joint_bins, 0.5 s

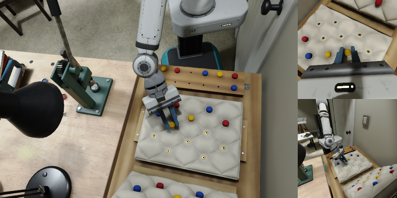R joints 28 31 108 73 31 71, 646 -195 42, 63 21 -75, 32 -95 -1, 20. Torso joints 476. Camera 888 -179 738, -44 -11 -89, 9 98 -16

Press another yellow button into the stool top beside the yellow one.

128 138 129 146 125 107 1 128
